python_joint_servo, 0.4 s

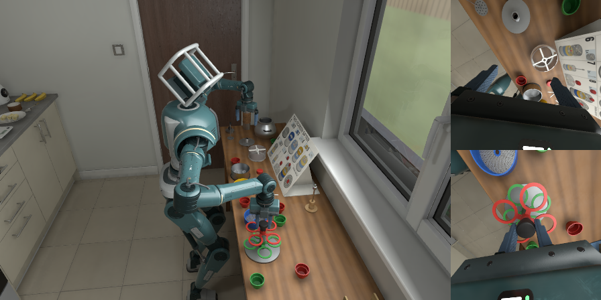R joints 76 100 -85 122 -92 82 127, 297 -443 143, 0 0 -100, 97 -24 0, 35. L joints 92 75 -80 126 -83 99 -78, 349 303 233, 0 1 -100, 77 -64 -1, 110. Torso joints 412. Base. Camera 80 -1322 1057, 7 85 -53, 99 -10 -3
right.servo_j([1.321, 1.746, -1.475, 2.135, -1.614, 1.425, 2.209])
right.gripper.move(0.035)
left.servo_j([1.600, 1.301, -1.404, 2.199, -1.452, 1.730, -1.354])
left.gripper.move(0.110)
torso.move(0.412)
base.move(0.000, 0.000, 0.000)

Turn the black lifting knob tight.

right.servo_j([1.319, 1.743, -1.472, 2.134, -1.612, 1.427, 2.740])
right.gripper.move(0.032)
left.servo_j([1.601, 1.301, -1.404, 2.198, -1.451, 1.731, -1.355])
